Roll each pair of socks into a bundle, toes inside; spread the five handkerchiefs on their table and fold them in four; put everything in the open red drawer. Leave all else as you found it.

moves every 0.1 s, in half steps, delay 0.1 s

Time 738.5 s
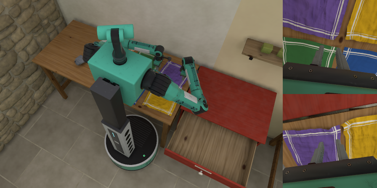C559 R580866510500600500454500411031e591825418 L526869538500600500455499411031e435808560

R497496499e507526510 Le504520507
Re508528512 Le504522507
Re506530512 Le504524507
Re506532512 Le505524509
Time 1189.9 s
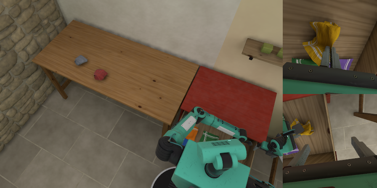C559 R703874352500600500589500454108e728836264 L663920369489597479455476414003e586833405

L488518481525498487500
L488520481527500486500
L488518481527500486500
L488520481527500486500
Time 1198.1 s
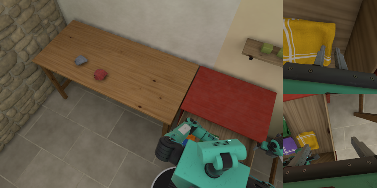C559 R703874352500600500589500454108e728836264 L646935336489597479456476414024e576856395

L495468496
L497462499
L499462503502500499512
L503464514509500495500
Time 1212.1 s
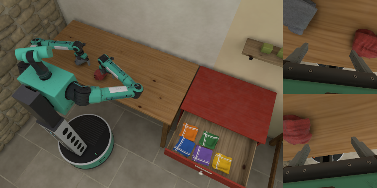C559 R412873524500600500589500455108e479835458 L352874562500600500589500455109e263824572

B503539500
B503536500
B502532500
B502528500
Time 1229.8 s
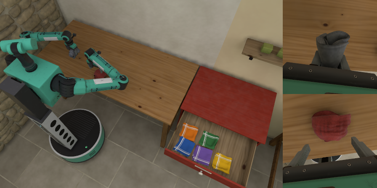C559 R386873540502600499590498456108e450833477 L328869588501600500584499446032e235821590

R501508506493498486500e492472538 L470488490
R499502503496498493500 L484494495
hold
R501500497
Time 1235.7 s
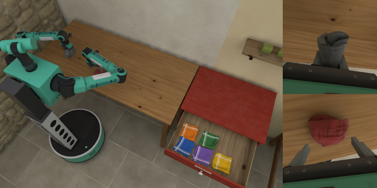C559 R386876543518598492589480459108e448825488 L319867586501600500587499450027e226819589

R502510508497498490500e488482529 L478494491501496502500
R503510510495498491500e488482529 L478494491501496502497
R502508508495498491500e487484527 L480496492500496500500
R500504504e491488518 L487496493500496500497
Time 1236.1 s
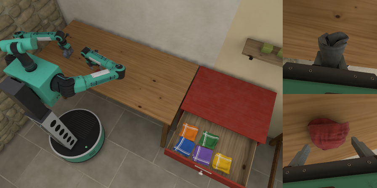C559 R386878545525596489588473460108e446821494 L315866584500600500588500453025e222818587

R500500500499500498500e495498507
hold
hold
hold
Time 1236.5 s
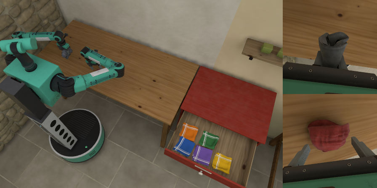C559 R387879546528595487587469461108e444820496 L313865584500600500589500455024e220818587

hold
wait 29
R503512496503500505500
R506526495505500511500
R509532491506500512500
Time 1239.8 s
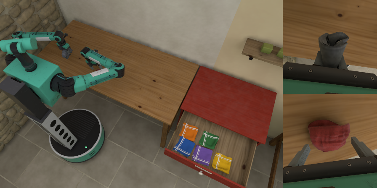C559 R387880546526596488587471461108e445820495 L313865584500600500589500455024e220818587

R507530492505500511500
R504528495504500507500
R503526496
R501524497
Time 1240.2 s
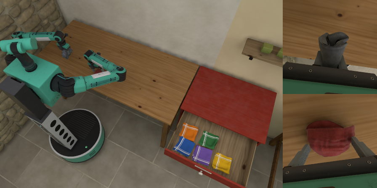C559 R388887545520598491589479460108e448824489 L313865584500600500589500455024e220818587

R499524498
R499524498
R501524497
R501514497
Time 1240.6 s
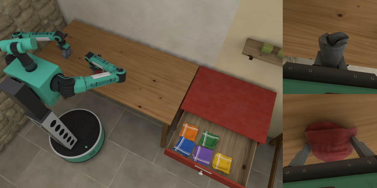C559 R388893545519598491589479460108e447827488 L313865584500600500589500455024e220818587

hold
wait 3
R499500498500500500497
hold
R501502497
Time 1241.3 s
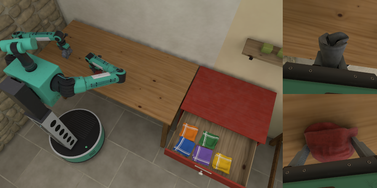C559 R389895545519598491589479460108e447828488 L313865584500600500589500455024e220818587

R501502497
hold
R498500496500500500497
R498502496
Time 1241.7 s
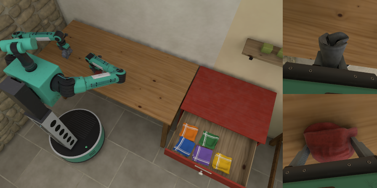C559 R389896545519598491589479460105e447828488 L313865584500600500589500455024e220818587

R499502498500500500497
R499502498
R499500498500500500497
R500502496
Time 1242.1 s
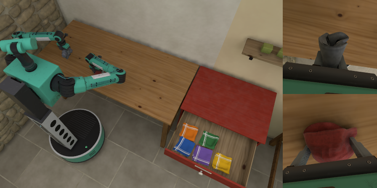C559 R389896545519598491589479460099e446828488 L313865584500600500589500455024e220818587

R501502497500500500497
hold
R501504497500500500497
hold
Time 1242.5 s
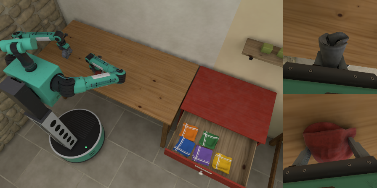C559 R388897544519598491589479460093e447828488 L313865584500600500589500455024e220818587

R501502497500500500497
hold
R501502497499500498497
hold
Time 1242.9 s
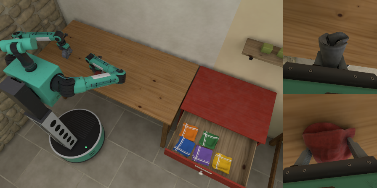C559 R388897544518598492589480460087e447829487 L313865584500600500589500455024e220818587

R499502498500500500497
hold
R499500498500500500497
hold
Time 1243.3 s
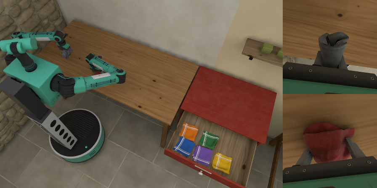C559 R388897544518598492589480460081e447829487 L313865584500600500589500455024e220818587

R499500498499500498497
Re500494504
R501500497500500500497
hold
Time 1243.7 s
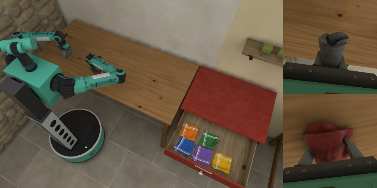C559 R388897544519598491589479460074e446828488 L313865584500600500589500455024e220818587

R501500497502500499497
hold
R499498498500500500497
R499492498
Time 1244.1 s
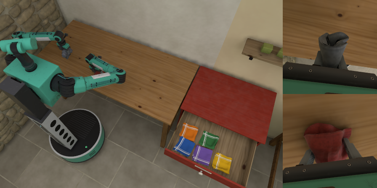C559 R389897544519598492589479460069e447828488 L313865584500600500589500455024e220818587

R500480500500500500497
R500472500
R499472498500500500497
R501472497
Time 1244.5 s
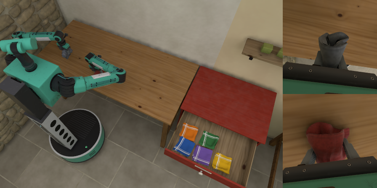C559 R388894544519598491589479460063e447827488 L313865584500600500589500455024e220818587

R501472497500500500497e506482504
R499470498
R499470498500500500497
R499478498
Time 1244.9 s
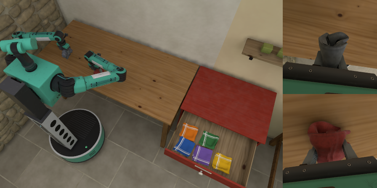C559 R389889544519598491589479460057e448824489 L313865584500600500589500455024e220818587

R500490500500500500497
hold
R499500498500500500497
hold
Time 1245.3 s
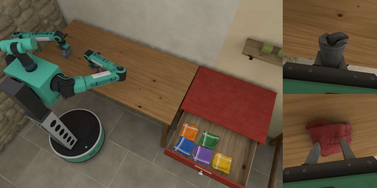C559 R388885544519598491589479460051e448823489 L313865584500600500589500455024e220818587

R501498497500500500497
R501498497
R499498498500500500497
R499500498
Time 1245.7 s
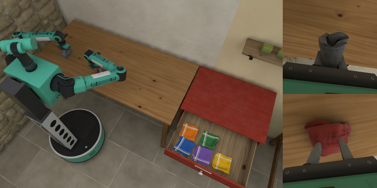C559 R389885544519598491589479460045e448823489 L313865584500600500589500455024e220818587

R499500498501500502497
hold
R501498497502500499497
R501498497502500499507
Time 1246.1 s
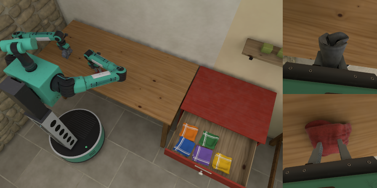C559 R388885544518598491590480460039e448823489 L313865584500600500589500455024e220818587

R499496498
R498494501500500500525
R498494501
R500494500500500500521
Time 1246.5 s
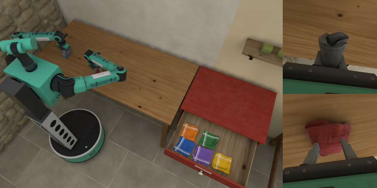C559 R388885544519598492589479460067e448823489 L313865584500600500589500455024e220818587

R499494498
R499494498500500500521
R500494500
hold
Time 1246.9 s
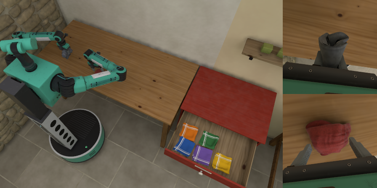C559 R388884545519598492589479460108e448822489 L313865584500600500589500455024e220818587

R499496498
hold
R499498498
hold
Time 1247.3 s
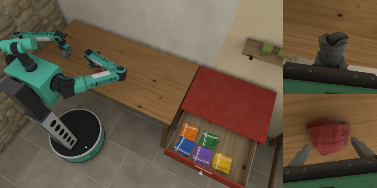C559 R388883545519598492589479460108e448822489 L313865584500600500589500455024e220818587

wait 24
R503508496502500504500
R504518494504498507500
R505522493504498507500
R506520495504498507500
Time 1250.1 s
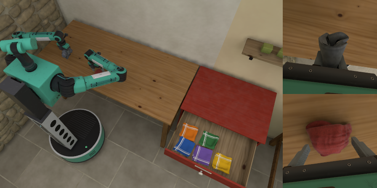C559 R389885545517598492590481460108e449823487 L313865584500600500589500455024e220818587

R503522496
R501522497
R499522498
R499522498
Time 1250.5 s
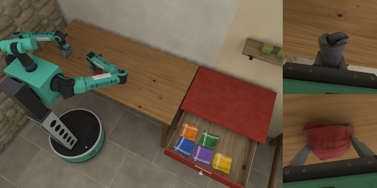C559 R390890544513599494591486461108e450825484 L313865584500600500589500455024e220818587

R501524497
R501522497501500502500
R499512498
hold
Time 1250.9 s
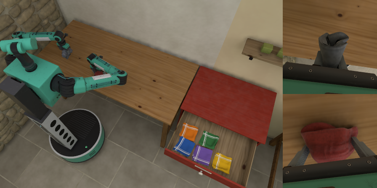C559 R390896544513599494591486461108e449828483 L313865584500600500589500455024e220818587

R499498498
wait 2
R499498498500500500489
hold
R499500498
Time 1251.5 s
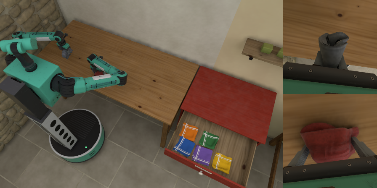C559 R390896544513599495591486461100e449828483 L313865584500600500589500455024e220818587

hold
hold
R499498498500500500490
hold
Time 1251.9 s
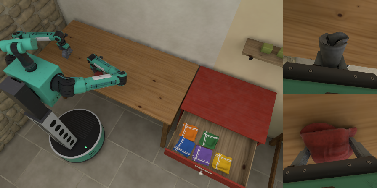C559 R390896544513599494591486461097e449828483 L313865584500600500589500455024e220818587

R499500498500500500497
hold
hold
hold
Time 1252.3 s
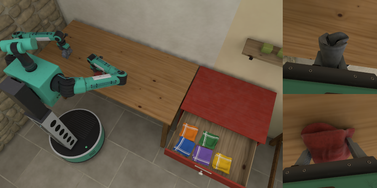C559 R389897544513599494591486461084e449828483 L313865584500600500589500455024e220818587

R499498498500500500490
R499500498500500500490
R499500498
hold
R499498498500500500490
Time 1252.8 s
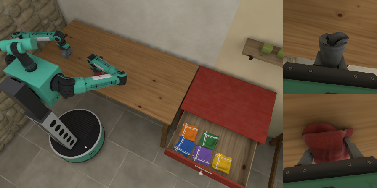C559 R389897544513599494591486461074e449829484 L313865584500600500589500455024e220818587

R499500498
hold
hold
R499500498502500499490
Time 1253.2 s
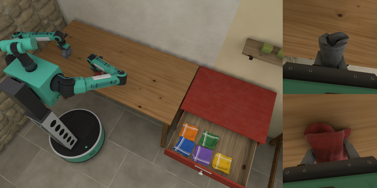C559 R389897544513599494591486461065e449829484 L313865584500600500589500455024e220818587

hold
R498500496
hold
R499500498500500500490
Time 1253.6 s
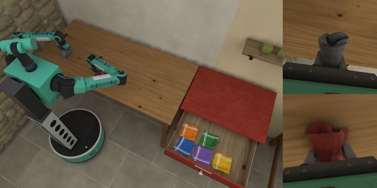C559 R389897544513599495591486461055e449829484 L313865584500600500589500455024e220818587

R499500498
R499500498500500500497
hold
R499500498501500502490
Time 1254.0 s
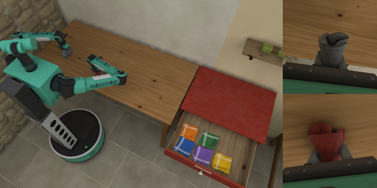C559 R389897544513599495591486461043e449829484 L313865584500600500589500455024e220818587

hold
R498502496
R498502496500500500500
hold
hold
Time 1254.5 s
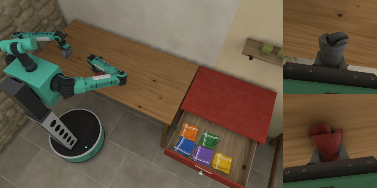C559 R389897544513599495591486461034e449829484 L313865584500600500589500455024e221818587

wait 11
R499502498500500500495
hold
hold
hold
